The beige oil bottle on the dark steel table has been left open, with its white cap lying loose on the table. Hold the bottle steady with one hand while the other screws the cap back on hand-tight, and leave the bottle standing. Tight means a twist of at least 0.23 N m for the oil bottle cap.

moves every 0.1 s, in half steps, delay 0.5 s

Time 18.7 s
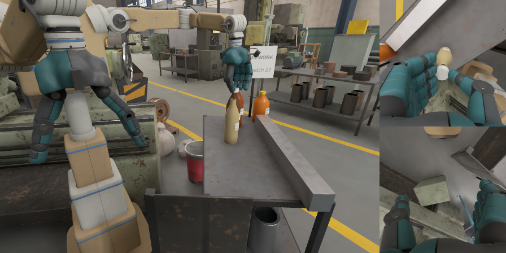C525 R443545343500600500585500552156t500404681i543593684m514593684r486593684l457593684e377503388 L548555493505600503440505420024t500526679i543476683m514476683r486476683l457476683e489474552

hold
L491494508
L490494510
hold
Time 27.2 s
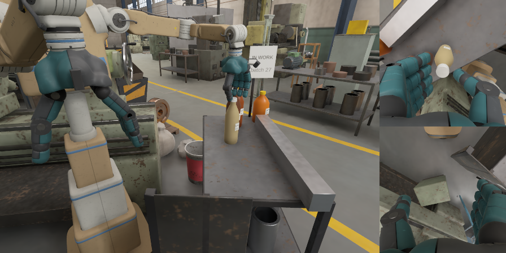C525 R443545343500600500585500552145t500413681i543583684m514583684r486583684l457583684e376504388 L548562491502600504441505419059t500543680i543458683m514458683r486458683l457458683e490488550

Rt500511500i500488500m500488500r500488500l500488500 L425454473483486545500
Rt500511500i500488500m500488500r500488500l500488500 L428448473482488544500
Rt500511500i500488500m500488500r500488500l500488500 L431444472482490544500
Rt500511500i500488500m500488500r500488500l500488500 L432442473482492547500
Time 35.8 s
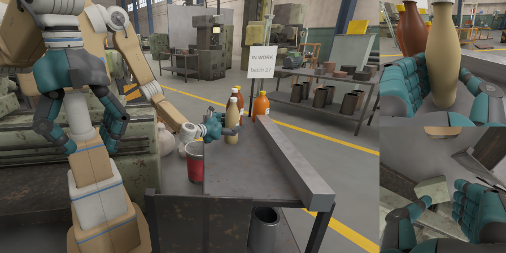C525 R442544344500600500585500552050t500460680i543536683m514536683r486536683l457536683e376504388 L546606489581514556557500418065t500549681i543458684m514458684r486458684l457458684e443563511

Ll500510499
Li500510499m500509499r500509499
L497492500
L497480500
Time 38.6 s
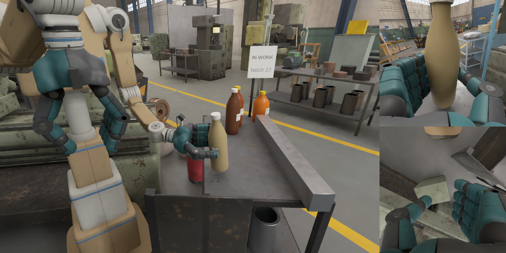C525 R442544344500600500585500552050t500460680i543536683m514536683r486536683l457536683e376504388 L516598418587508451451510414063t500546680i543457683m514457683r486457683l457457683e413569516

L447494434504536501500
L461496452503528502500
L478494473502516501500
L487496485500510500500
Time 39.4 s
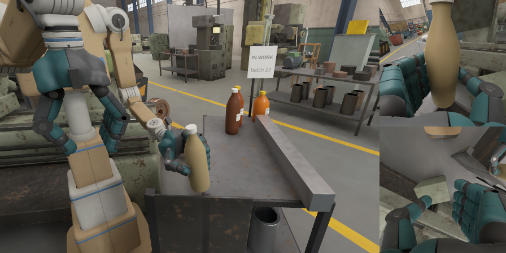C525 R442544344500600500585500552050t500460680i543536683m514536683r486536683l457536683e376504389 L498597393559513420419514443063t500546680i543457683m514457683r486457683l457457683e414569514

L485496486500508500500
L485496486500508500500
L478498476500514500500
L458504453503526500500
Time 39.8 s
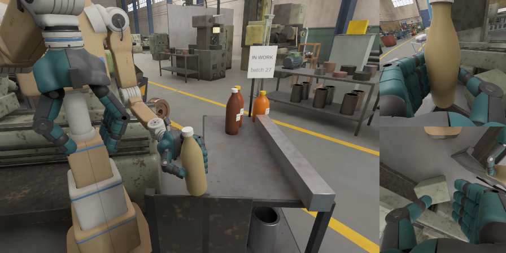C525 R442544344500600500585500552050t500460680i543536683m514536683r486536683l457536683e376504389 L496597390554514417416514448063t500546680i543457683m514457683r486457683l457457683e415569513

R494498501500492497500 L446508436506534499500
R494500495501474496500 L441508429507536500500
R493502490499454494500 L438510430506538502500
R494504485499440492500 L437510431506540502500
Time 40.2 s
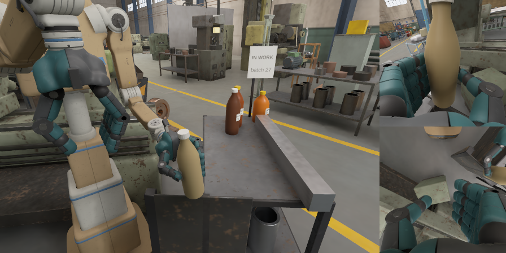C525 R442544344500600500585500552050t500460680i543536683m514536683r486536683l457536683e376504389 L492597385545515412411515457063t500546680i543457683m514457683r486457683l457457683e416569512

R492506484499432492500 L437506434507540500500
R489506484499426492500 L435502433509540502500
R489506484499426489500 L435500433509538502500
R489506484497424488500 L433496433509538502500
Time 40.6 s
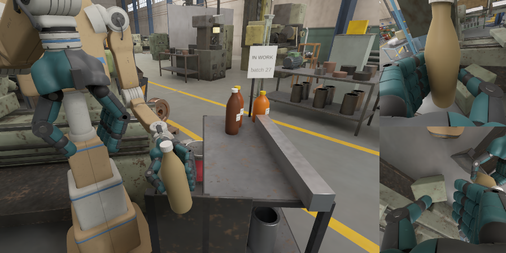C525 R442545342503600500570498571050t500460680i543536683m514536683r486536683l457536683e375505388 L479601369520519404403515483063t500546680i543457683m514457683r486457683l457457683e422568503

R489506484497424488500 L432492438509538502500
R487508487497424488500 L435488443508536503500
R486506489496428489500 L444484452506532502500
R486504492496436489500 L454484465506526499500
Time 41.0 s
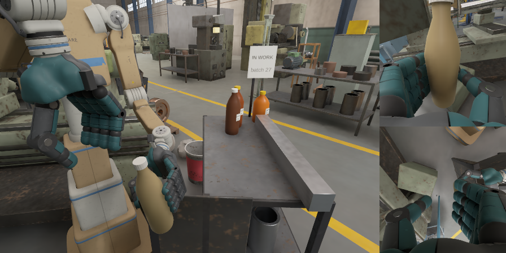C525 R441547338509600503528495596050t500460680i543536683m514536683r486536683l457536683e372507385 L467602356496523403401515508063t500546680i543457683m514457683r486457683l457457683e429565490

R490508497497448490500 L469486479504518501500
R494520501498468493500 L483490492
R498520506498486496500
R498510506 L496494505
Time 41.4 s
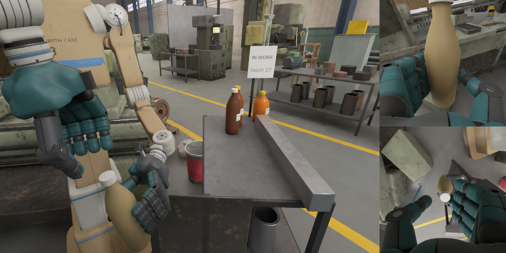C525 R440549334514599507472497596050t500460680i543536683m514536683r486536683l457536683e369508382 L453601343471527408407513534063t500546680i543457683m514457683r486457683l457457683e435559475

hold
R495496504500500500500
hold
hold
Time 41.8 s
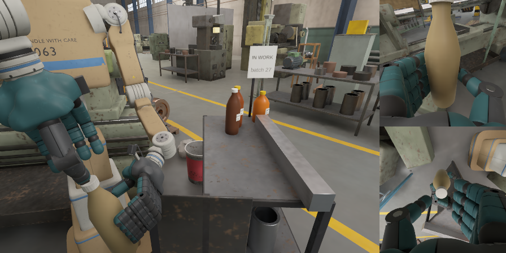C525 R439553333517598510447501585050t500460680i543536683m514536683r486536683l457536683e367510381 L449600340463529412410512541063t500546680i543457683m514457683r486457683l457457683e437557470

R499508502499500502500
R503520500
R504526501
R502526504t500503500i500498500m500498500r500498500l500498500
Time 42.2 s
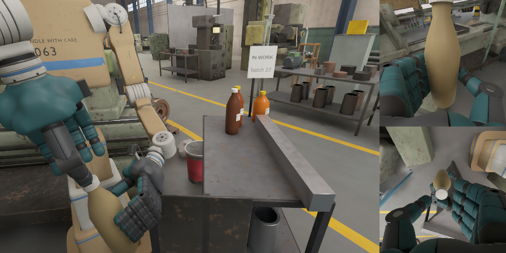C525 R439554334517598510447501585050t500460680i543536683m514536683r486536683l457536683e367510381 L449600340463529412410512541063t500546680i543457683m514457683r486457683l457457683e437557470

R500524507i500499500m500499500r500499500l500499500
R498520509t500502500i500498500m500498500r500498500l500498500
R497510508t500503500
Rt500507499i500497500m500497500r500497500l500497500
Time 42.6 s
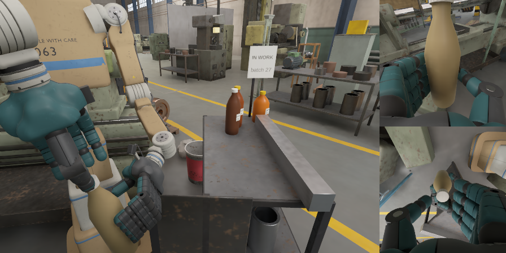C525 R441558333516598510447501585050t500460680i543536683m514536683r486536683l457536683e368508382 L449600340463529412410512541063t500546680i543457683m514457683r486457683l457457683e437557470

Rt500501500i500499500m500499500r500499500l500499500
Rt500502500i500498500m500498500r500498500l500498500
Rt500506500i500493500m500493500r500493500l500493500
Rt500511500i500488500m500488500r500488500l500488500
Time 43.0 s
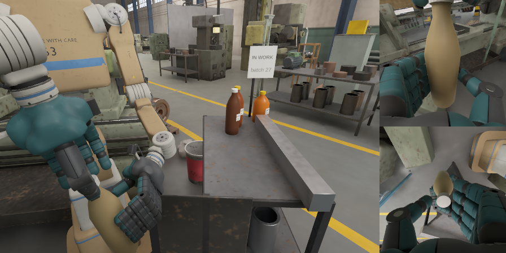C525 R442563333517598509447501585045t500463680i543534683m514534683r486534683l457534683e369509383 L449600340463529412410512541063t500546680i543457683m514457683r486457683l457457683e437557471

Rt500511500i500488500m500488500r500488500l500488500
Rt500511500i500490500m500490500r500490500l500490500
Rt500503498i500500499m500501499r500501499l500500499
Rt500511495i500498498m500499498r500499498l500498498
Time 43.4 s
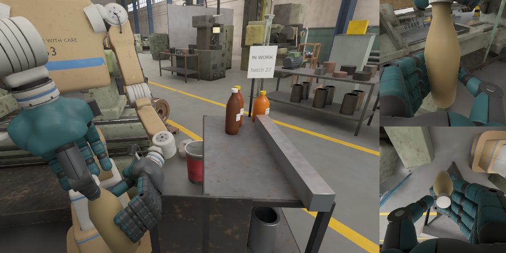C525 R442563333517598509447501585039t500466680i543531683m514531683r486531683l457531683e369510383 L449600340463529412410512541063t500546680i543457683m514457683r486457683l457457683e437557471

Rt500518492i500495497m500495497r500495497l500495497
hold
Rt500517494i500492498m500491498r500491498l500492498
hold
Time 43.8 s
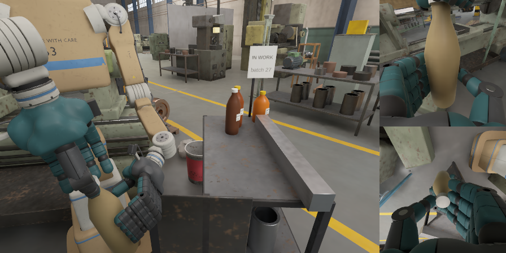C525 R442563333517598509447501585026t500471681i543523684m514523684r486523684l457523684e368510383 L449600340463529412410511541063t500546680i543457683m514457683r486457683l457457683e437557470

hold
R493496502502514501500
R495496504505540504500
R494496505508562506500
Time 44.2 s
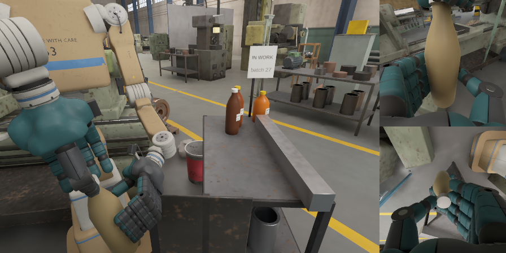C525 R442563333516598510447501585024t500474679i543524683m514524683r486524683l457524683e369509383 L449600340463529412410512541063t500546680i543457683m514457683r486457683l457457683e437557470

R494498505511574506500
R494498505512580507500
R495500504514582508500
R496500505512582507500
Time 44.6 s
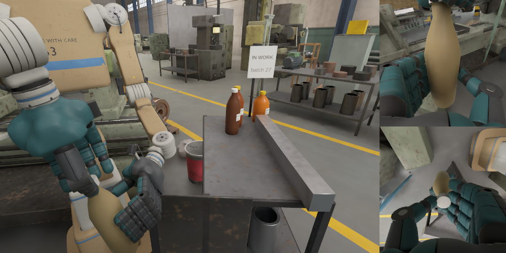C525 R442563333516598510459498591023t500474679i543523683m514523683r486523683l457523683e369509383 L449600340463529412410512541063t500546680i543457683m514457683r486457683l457457683e437557470

R494498505512582507500
R492498507512582507500
R494498505512580507500
R494500505514582508500
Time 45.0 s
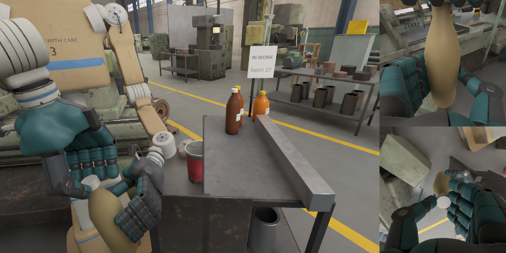C525 R442563333516598510517487598023t500474679i543523683m514523683r486523683l457523683e369508383 L449601340463529412410512541063t500546680i543457683m514457683r486457683l457457683e437557470

R494498505514582508500
R494498505514582508500
R492498507513582510500
R492498507513580510500
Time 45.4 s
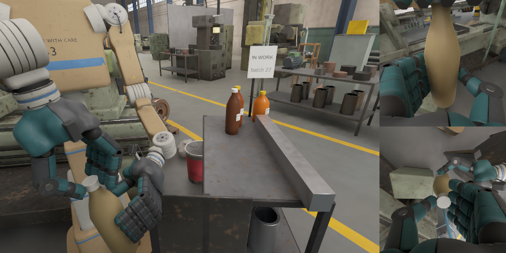C525 R442564333516598510571482568023t500474679i543523683m514523683r486523683l457523683e369509383 L449601340463529412410511541063t500546680i543457683m514457684r486457684l457457683e437557470

R495498506512580507500
R495498506512582507500
R492498507514582508500
R492496507514580508500
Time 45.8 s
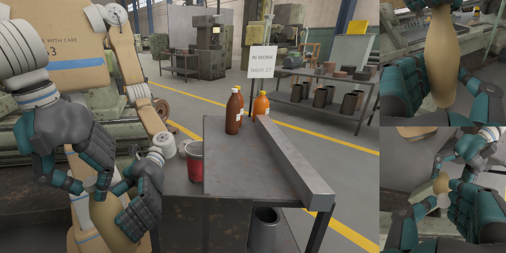C525 R442564333516598510598483512023t500474679i543523683m514523683r486523683l457523683e369508383 L449601340463529412410510541063t500546680i543457684m514457684r486457684l457457684e437556470

R494498505514582508500
R495498506514582508500
R495498506514582508500
R495496506514580508500
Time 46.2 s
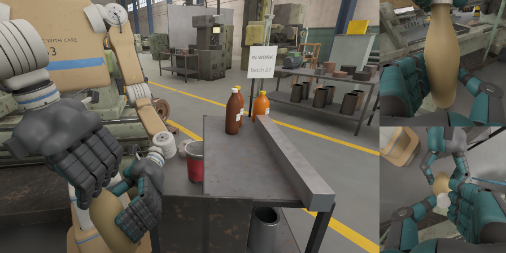C525 R442564333516598510587490452023t500474679i543523683m514523683r486523683l457523683e369509383 L449600340463529412409510541063t500546680i543457684m514457684r486457684l457457684e437556470

R494496505514580508500
R494496505514582508500
R492498507512580507500
R492498507514580505500
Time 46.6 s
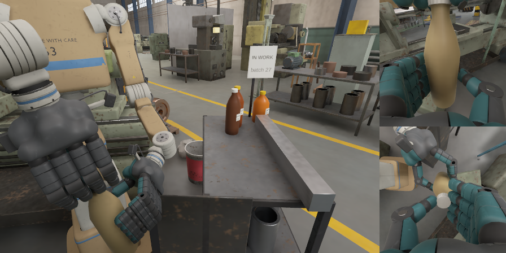C525 R442564333516598510542502409023t500474679i543523683m514523683r486523683l457523683e369509383 L449601340463529412409510541063t500546680i543457684m514457684r486457684l457457684e437556470

R495498506515582507500
R494498505514578508500
R494498505512572507500
R495498506512568504500
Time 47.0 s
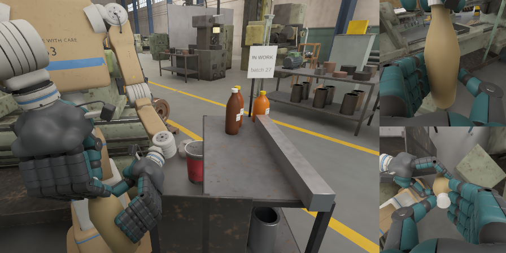C525 R442564333516598509482512402023t500474679i543523683m514523683r486523683l457523683e369509383 L449600340463530412410511541063t500546680i543457684m514457684r486457684l457457684e437556470

R494498505512568504500
R494498505512568507500
R494498505512568507500
R494498505509558504500
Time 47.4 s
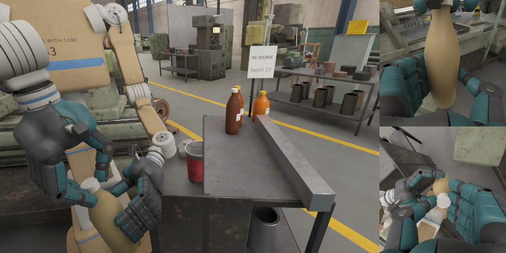C525 R442564333516598509430518431023t500474679i543523683m514523683r486523683l457523683e369509383 L449601340463530412410511541063t500546680i543457684m514456684r486456684l457457684e437556470

R492498507508542503500
R494496505498490499500 L496494502500500500500t500481497m500511498r500511498l500511498
hold
hold
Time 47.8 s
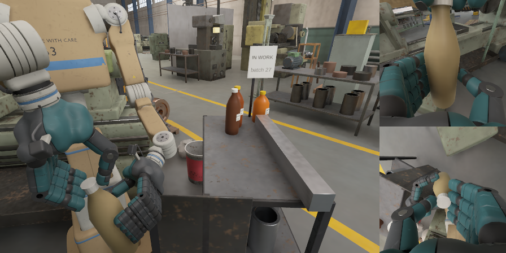C525 R442564333516598509405518475023t500474679i543523683m514523683r486523683l457523683e369509383 L449601340462530412410511542063t500545680i543456684m514456684r486456684l457456684e438556470

hold
hold
R494494505501506498500
R494496505503512500500 L496494505
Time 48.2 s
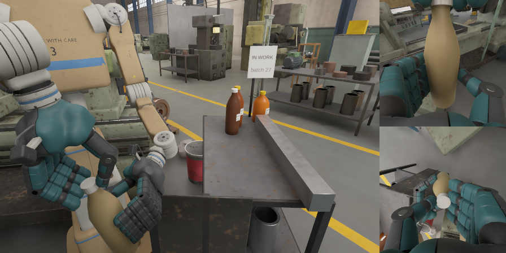C525 R442564333516598509404518479023t500474679i543523683m514523683r486523683l457523683e369509383 L449600340461530413411511544063t500546680i543457684m514457684r486456684l457457684e439556469

R494496505502512501500
R494496505502512501500
R494496505503514500500
R494496505500498500500t500516495m500491497r500491497 L498494503500500500500
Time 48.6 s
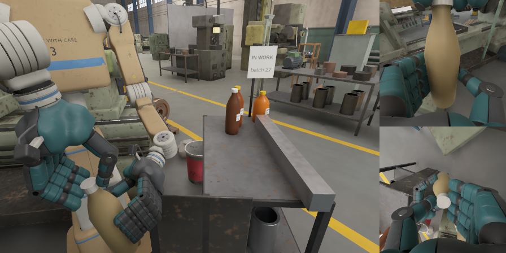C525 R442564333516598509404518480023t500474679i543523683m514523683r486523683l457523683e369510383 L449600340462530413410511543063t500546680i543457684m514457684r486457684l457457684e438556470

L496494502498498499500
hold
L495494504
hold
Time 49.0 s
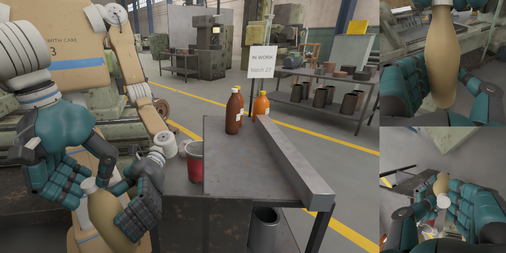C525 R442564333516598509402517489023t500474679i543523683m514523683r486523683l457523683e369510383 L449601340461530413411511544064t500546680i543457684m514457684r486457684l457457684e438556470

Rt500513496i500494498m500493497r500493497l500494498
Rt500505499i500498499m500497499r500497499l500498499
Rt500499500i500501500m500501500r500501500l500501500
Rt500499500i500501500m500501500r500501500l500501500
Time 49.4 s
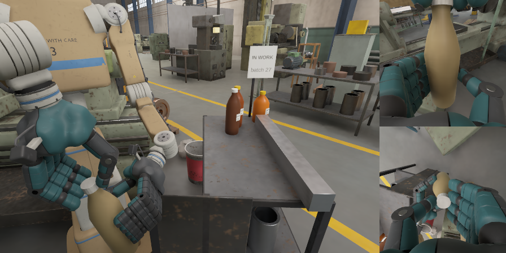C525 R442564333515598509403517485023t500474679i543523683m514523683r486523683l457523683e369509383 L449600340461530413411511544063t500546680i543457684m514457684r486457684l457457684e438556470

Rt500498500i500502500m500502500r500502500l500502500
Rt500498500i500502500m500502500r500502500l500502500
Rt500495500i500506500m500506500r500506500l500506500
Rt500490500i500508500m500509500r500510500l500508500
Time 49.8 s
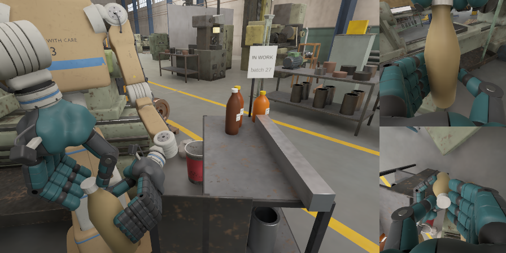C525 R442564333516598509403517485025t500473680i543524683m514524683r486524683l457524683e369509383 L449601340461530413411511544063t500546680i543457684m514457684r486457684l457457684e438556470

Rt500492500i500507500m500507500r500508500l500507500
Rr500504500
hold
hold
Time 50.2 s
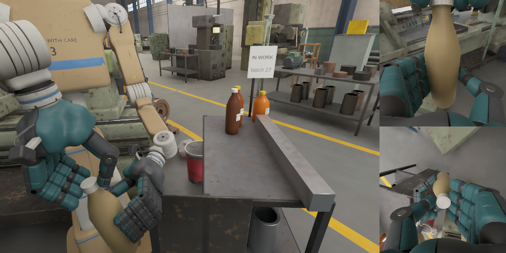C525 R442564333516598509402517486031t500470680i543527684m514527684r486527684l457527684e369509383 L449600340462530413410511543063t500546680i543457683m514457683r486457683l457457683e438556470

R492494507
R489478504
R486462499
R472466481499504502500 L496494502502502501500
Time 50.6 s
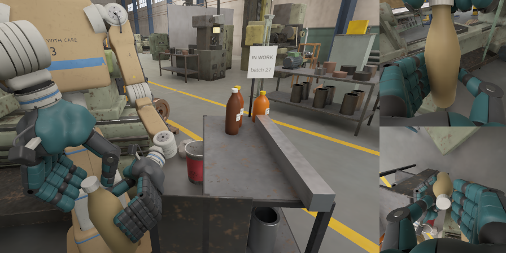C525 R442564333516598509402517486046t500463680i543534684m514534684r486534684l457534684e369509383 L449600340462530412410511543063t500546680i543457683m514457683r486457683l457457683e438556470

R455482463498508503500 L498494503500500500500
R437504447498512503500 L509498512498492499500
R426516439498514503500 L521504526498484499500
R425520440496514505500 L537506541496476499500
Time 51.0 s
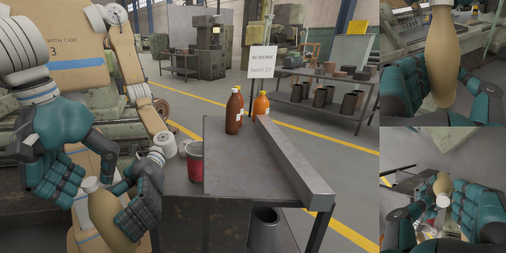C525 R441560333516598509402517486046t500462680i543534684m514534684r486534684l457534684e368509382 L449600340462530412410511543063t500546680i543457683m514457683r486457683l457457683e438556470

R433516446495512504500 L548506552492468497500
R448512460496510502500 L555506560492464497500
R459508474496508502500 L558500562491462498500
R475502486 L559496565491462498500
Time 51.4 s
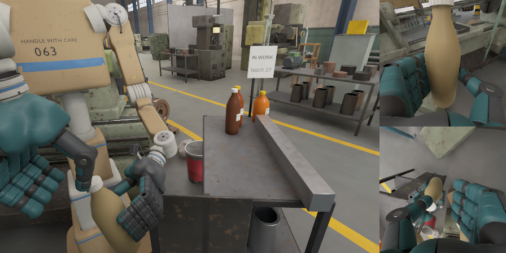C525 R428561319513599506401514495046t500462680i543534684m514534684r486534684l457534684e363509377 L453602343469529410407512536063t500546680i543457683m514457683r486457683l457457683e437558474

L559492568491462498500
R496496505 L557488567491460498500
L555486567491460498500
L553482568491460498500
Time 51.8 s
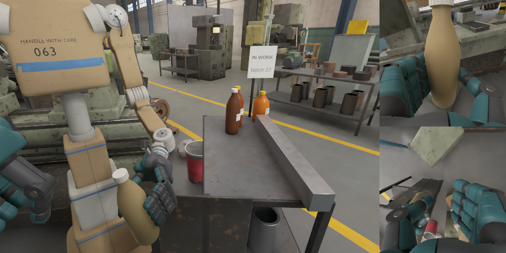C525 R418564311512599503401512501046t500462680i543534684m514534684r486534684l457534684e357509373 L465603354491525404402514513063t500546680i543457683m514457683r486457683l457457683e431565488

L552480567494462498500
L552480567494462498500
L553480568491462498500
L550484566494462498500
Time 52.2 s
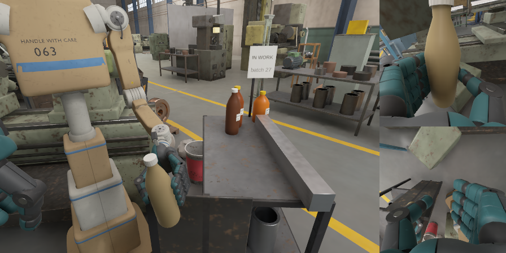C525 R418565310512599502401512501046t500462680i543534684m514534684r486534684l457534684e357509373 L478602369519520404403515484063t500546680i543457683m514457683r486457683l457457683e423568502

L547486561496466499500
L545488560494466498500
L549488565494464498500
L549490568494462498500
